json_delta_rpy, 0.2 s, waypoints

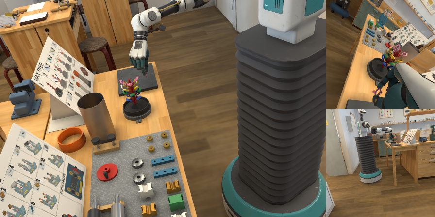R 431 -402 958, 9 8 -99, 69 71 12, 7, tips 15 30 124, 15 61 126, 6 44 69, -10 41 62, -21 39 56. Base. Camera 911 726 1657, -34 -72 -60, -83 53 -16

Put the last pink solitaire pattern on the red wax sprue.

{"arm": {"position": {"x": 20.7, "y": 10.7, "z": 17.8}, "rotation": {"roll": 7.3, "pitch": 3.7, "yaw": -13.8}, "grip": 0.00, "thumb": {"thumb_x": -0.4, "thumb_y": 4.0, "thumb_z": -1.5}, "index": {"index_x": 1.0, "index_y": -3.3, "index_z": -0.9}, "middle": {"middle_x": -0.1, "middle_y": -0.1, "middle_z": -0.2}, "ring": {"ring_x": -0.1, "ring_y": 0.2, "ring_z": -0.1}, "little": {"little_x": 0.8, "little_y": -0.6, "little_z": 0.0}}}
